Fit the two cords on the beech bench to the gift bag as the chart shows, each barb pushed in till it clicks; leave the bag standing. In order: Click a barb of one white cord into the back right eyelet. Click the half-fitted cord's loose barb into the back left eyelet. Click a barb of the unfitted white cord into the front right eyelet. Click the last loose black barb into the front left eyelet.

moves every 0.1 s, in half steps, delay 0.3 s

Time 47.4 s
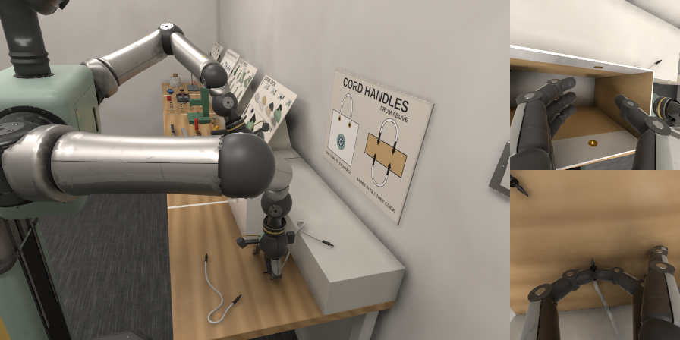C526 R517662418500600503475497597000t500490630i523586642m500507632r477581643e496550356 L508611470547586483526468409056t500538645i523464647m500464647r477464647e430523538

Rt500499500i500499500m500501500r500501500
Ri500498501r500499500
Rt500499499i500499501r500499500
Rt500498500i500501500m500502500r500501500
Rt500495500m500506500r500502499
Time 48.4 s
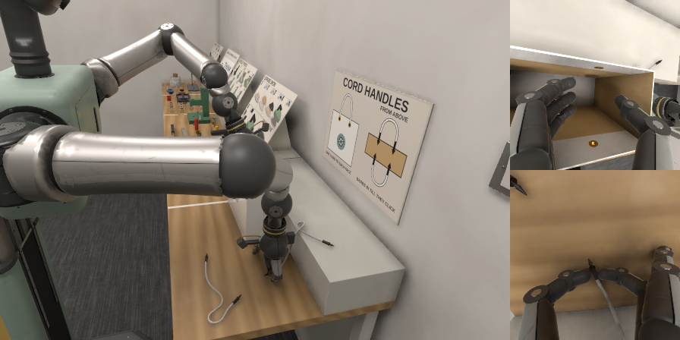C526 R517663418500600503475497597013t500484630i523591639m500514631r477589639e496550356 L508611470547587483526468409056t500538645i523464647m500464647r477464647e430523538

Rr500505495
Ri500501499r500502498
hold
hold
hold
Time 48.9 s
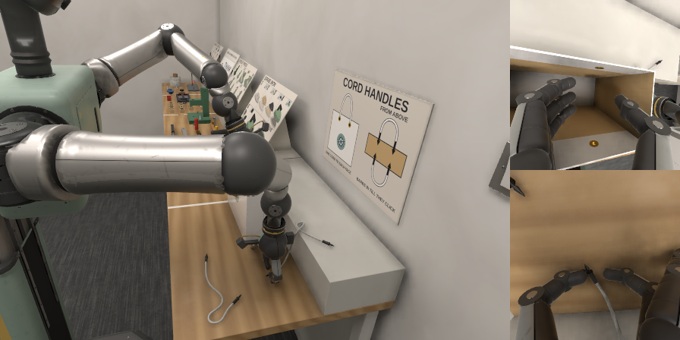C526 R516663418500600500475500597021t500480629i523603629m500518631r477601631e496550358 L508611470547586483526468409056t500538645i523464647m500464647r477464647e430523538

hold
R502496501500488500500
R509496503500476500500
R514496506500470500500e500490521
R514496506500470500500e499488525
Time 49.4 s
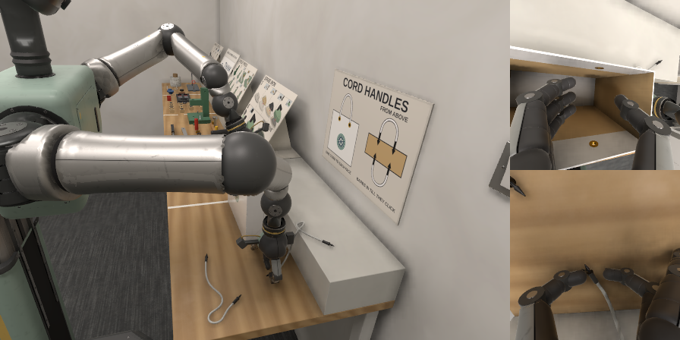C526 R517663418500600500472500596021t500480629i523602629m500518631r477600632e496550359 L508611470547586483526468409056t500538645i523464647m500464647r477464647e430523538

R514498506499470498500
R512502505500472500500
R507508502500482500500
R502510499
R498508499
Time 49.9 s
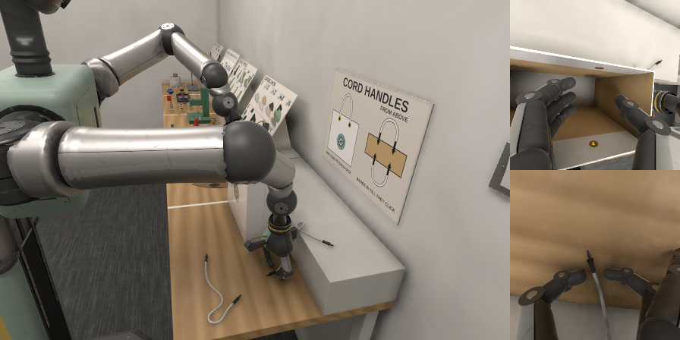C526 R521663420500600500449500586021t500480629i523602629m500518631r477600632e496547363 L508611470547586483526468409056t500538645i523464647m500464647r477464647e430523538

Rt500501500r500503497
R498506499500500500500
Rt500501501r500504496
Rt500501501m500499501r500503497
Rt500504501m500495501
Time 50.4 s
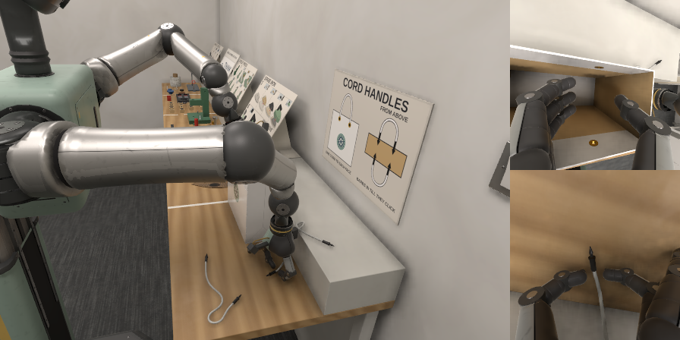C526 R522664420500600500444500583020t500480628i523602629m500518630r477600632e496548364 L508611470547586483526468409056t500538645i523464647m500464647r477464647e430523538

hold
Rt500504500m500495500
Rt500503500m500495500
Rt500503500m500495500
Rt500503501m500496501
Rt500503501m500496501
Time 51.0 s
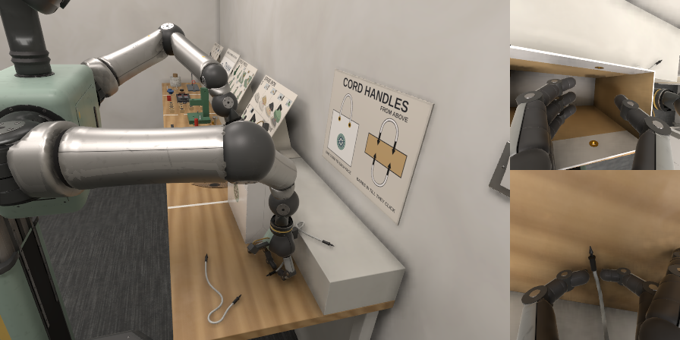C526 R522664420500600500444500583012t500484628i523602629m500514630r477600632e496548364 L508611470547586483526468409056t500538645i523464647m500464647r477464647e430523538

Rt500503501m500496501
Rt500504501m500496501
Rm500495500
Rt500504500m500495500
Rt500505500m500495500
